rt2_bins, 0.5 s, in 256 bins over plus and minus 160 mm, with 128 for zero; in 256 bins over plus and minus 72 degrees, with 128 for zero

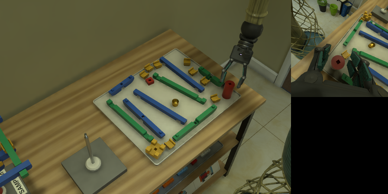R 398 -346 108, 10 67 -74, 99 -14 0, 60. Base. Camera 420 650 1147, 22 -59 -78, -94 -34 0

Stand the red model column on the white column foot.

0 129 128 116 128 128 128 118 128 128 128
